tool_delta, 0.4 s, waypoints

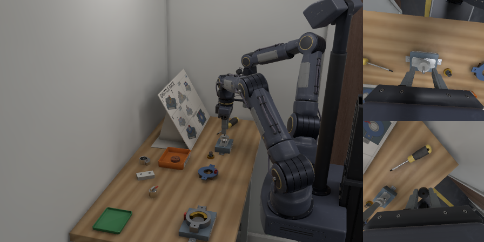R 322 738 1891, 0 100 0, 84 0 54, 26. L 195 788 1714, 0 100 1, -27 1 -96, 44. Base. Camera 1737, 0 40 92, 100 0 0

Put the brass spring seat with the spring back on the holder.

R500500500500500500491 L484541471500500500504 B500500500
